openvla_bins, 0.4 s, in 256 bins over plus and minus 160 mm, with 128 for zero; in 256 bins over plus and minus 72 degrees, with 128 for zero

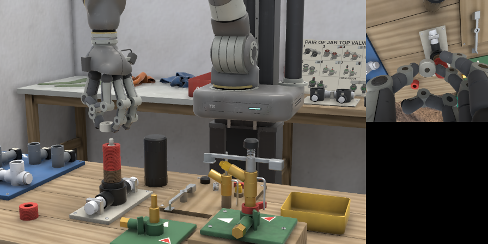R -176 -4 1306, 1 98 20, 77 13 -63, 30, tips 0 -27 176, 30 32 178, 0 26 180, -30 -25 119. Camera 456, -1 -98 -21

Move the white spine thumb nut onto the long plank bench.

119 121 160 129 211 145 25 128 128 128 128 128 128 128 128 128 128 128 128
